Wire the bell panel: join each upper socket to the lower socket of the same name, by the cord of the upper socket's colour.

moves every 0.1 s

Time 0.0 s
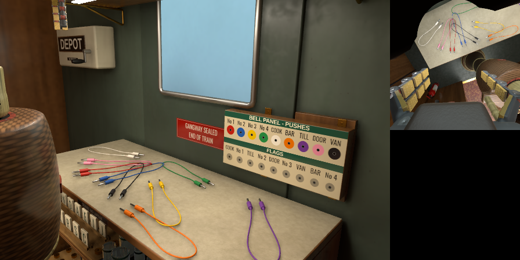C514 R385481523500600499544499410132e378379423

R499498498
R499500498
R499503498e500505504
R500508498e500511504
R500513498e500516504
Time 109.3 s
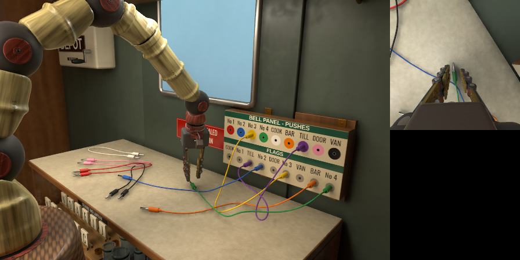C514 R498609506495598519597500523028e443471439

R502520492
R502510488
R502502488
R501501489
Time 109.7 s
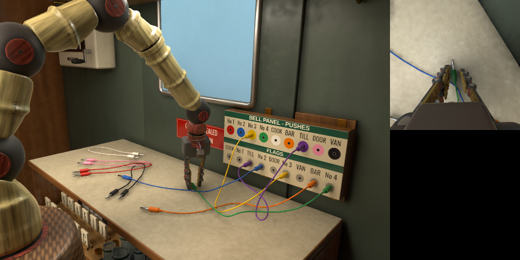C514 R499615503495598520597500523028e445473439

R500502494500500500472
hold
hold
hold
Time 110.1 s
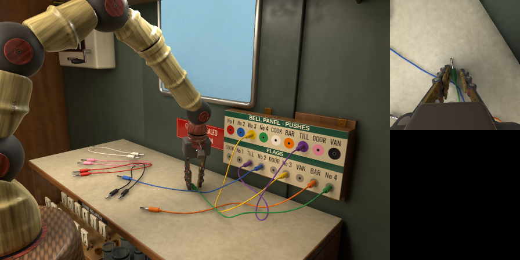C514 R500615502495598520597500523028e445473438

hold
hold
R501502498
hold
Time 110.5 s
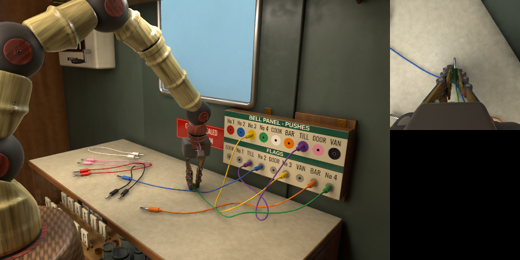C514 R499615502495598520597501523015e446474438

hold
hold
hold
hold
R500492498
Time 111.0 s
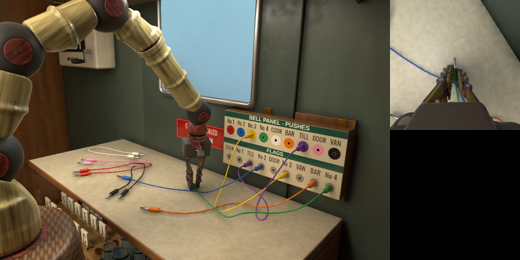C514 R499615502495598520597501523014e446474438

R500481498500501500500
R500463496500502500500
R500450492500504500500
R503439487500507500500
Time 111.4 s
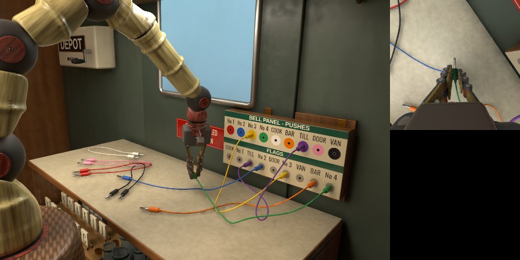C514 R500600500496598520598500519014e441467433

R506436482500511500500
R511436480500514500500
R516438478500516501500
R522441478500518501500
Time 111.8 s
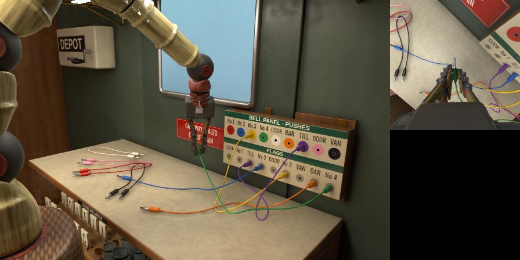C514 R505576492500598521600500499014e432457423

R527445477499520501500
R532450478499522500500
R538456479500524500500
R544466480500525500500
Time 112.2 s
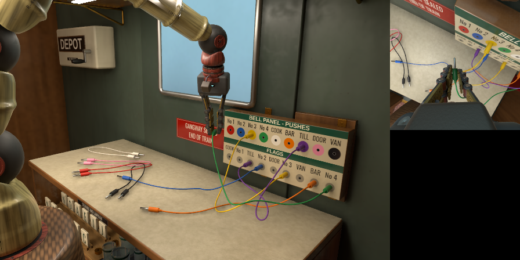C514 R518557484506598520595501469014e430453417

R548476481500525500500
R550490483500525500500
R547504486500524499500
R540517491500519499500
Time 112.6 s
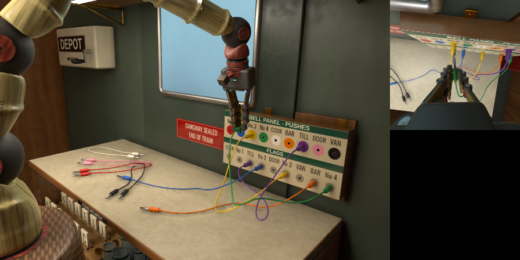C514 R538555479512598517579501439014e439456418

R532523496500514499500
R522522500500509499500
R514516503500505499500
R507509504500502499500
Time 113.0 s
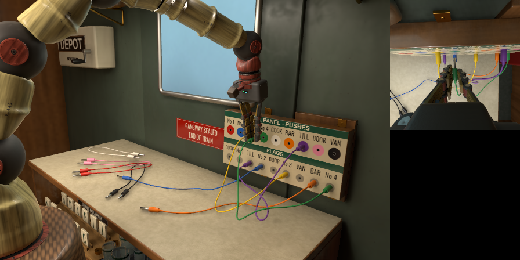C514 R547564479514598515572500431014e447462422

R504504503
R502502502
hold
hold
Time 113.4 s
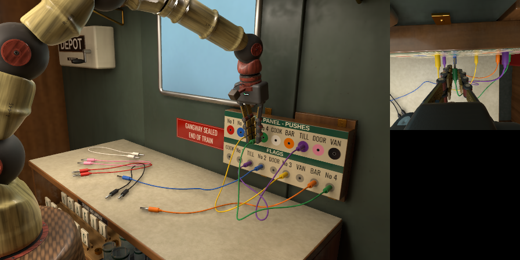C514 R548565480515598515572500430014e449463423

hold
hold
hold
R502497500499500501500
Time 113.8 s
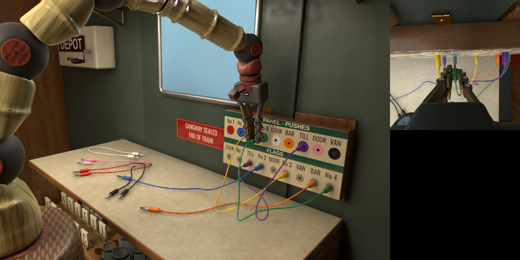C514 R548565480514598515572500431014e449463423

R504496502
R506497505
R505498505
R504498504
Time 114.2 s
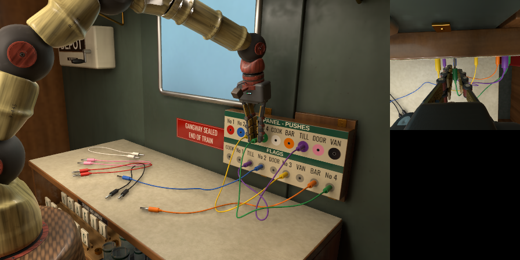C514 R550564482513598513572500431014e451465425

R504497503
hold
R501498499
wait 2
R501499500
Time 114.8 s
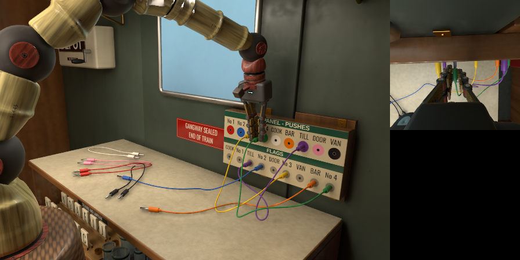C514 R551564483514598514572500431014e452466425

R502499501
R503499503
R504499503
R504499504
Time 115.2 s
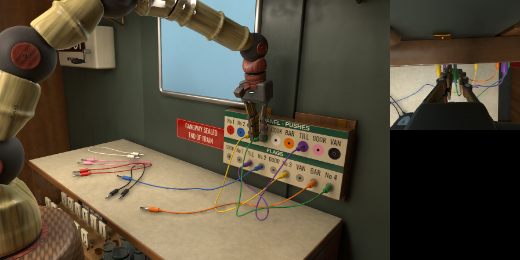C514 R552564485514598514572500431014e454467426

R503499503500500500510
R502500501500500500508
hold
hold
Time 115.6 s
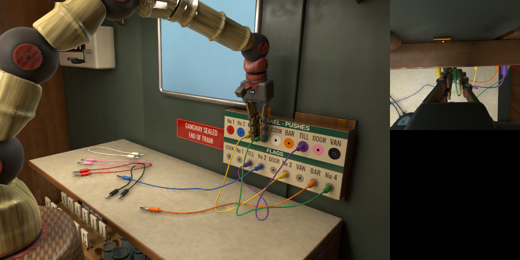C514 R553564485513598513572500431014e454467427

hold
hold
R498499498
R488500488501500499500
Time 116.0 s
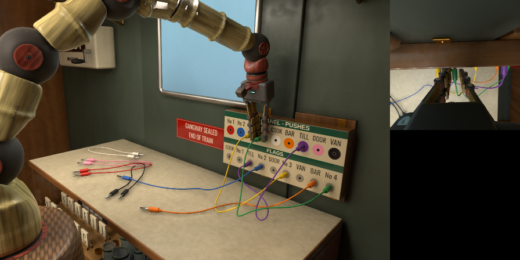C514 R553564485513598514572500431022e454467427

R477500476
R473497472501500499500
R479495478
R490499489
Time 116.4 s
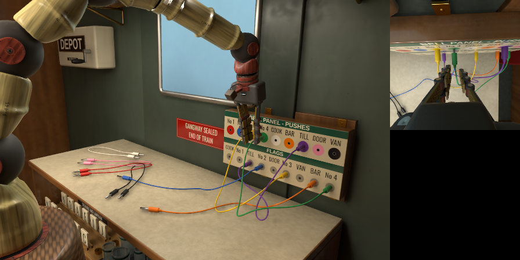C514 R544564477515598515572500431022e446461420

R498501496
hold
R500498499500500500478
hold
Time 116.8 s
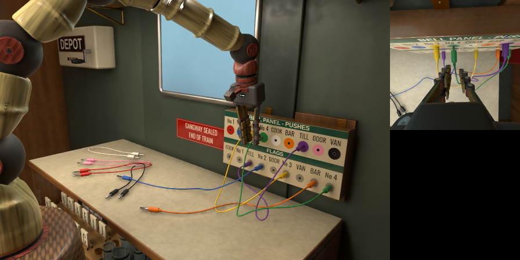C514 R544565476514598515572500431022e446461420

R498497498
hold
hold
hold
